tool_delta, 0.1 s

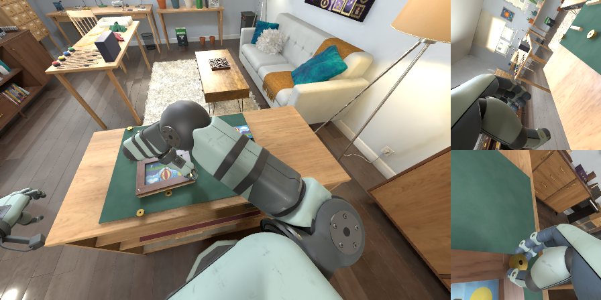R -144 540 292, 0 100 0, 93 0 -38, 18, tips 13 23 104, 21 54 106, 5 55 105, -8 34 50. L -532 442 135, -31 91 28, 27 37 -89, 47, tips 12 -10 104, 17 -69 105, 3 -69 105, -11 -69 102. Base. Head -34 52. Camera 600, 0 79 61, 100 0 0

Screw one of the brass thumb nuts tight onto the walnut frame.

R500499499500500518485t501512497i498491497m500493497r500500498 L500500500500500500501t500501501i500500500m500500501r500500500 B500500500
